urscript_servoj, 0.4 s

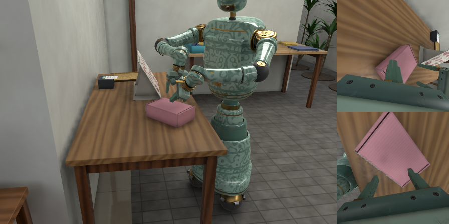R joints 85 15 -87 94 111 -117 48, 475 -39 153, 10 -10 -99, 93 -35 13, 80. L joints 75 32 -70 70 123 -72 17, 607 98 173, 12 -68 -72, -54 -66 53, 0. Torso joints 326. Base. Camera 1410 1051 641, -58 -71 -40, -78 63 1
servoj([1.4862, 0.2643, -1.5150, 1.6450, 1.9293, -2.0431, 0.8421]) # right
rq_move(69) # right
servoj([1.3163, 0.5544, -1.2230, 1.2289, 2.1514, -1.2592, 0.2924]) # left
rq_move(255) # left
set_torso([0.326])
set_base([0.000, 0.000, 0.0000])

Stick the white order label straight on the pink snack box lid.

servoj([1.4850, 0.2677, -1.5139, 1.6475, 1.9287, -2.0424, 0.8399]) # right
servoj([1.3177, 0.5542, -1.2240, 1.2309, 2.1500, -1.2592, 0.2957]) # left
set_base([-0.018, -0.025, 0.0225])
